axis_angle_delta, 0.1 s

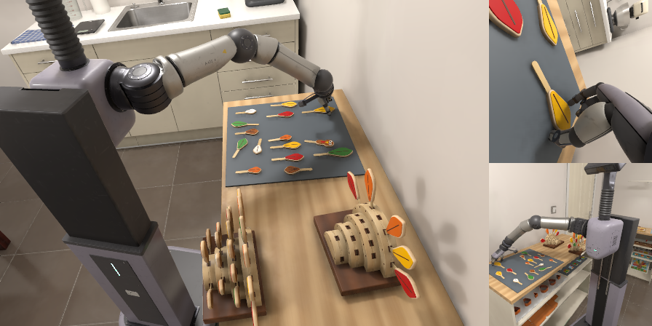R 500 -584 19, 9 -33 -94, 96 27 0, 33, tips 12 8 104, 12 71 106, 5 37 62, -9 34 56. Base. Camera -561 -595 712, 70 24 -67, 23 -97 -11

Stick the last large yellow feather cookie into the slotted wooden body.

position: 0.0 0.0 0.0; gripper: 2.8; thumb: 0.0 0.5 0.0; index: 0.0 -0.3 0.0; middle: 0.0 0.0 0.0; ring: 0.0 0.0 0.0
base: 0.0 0.0 0.0
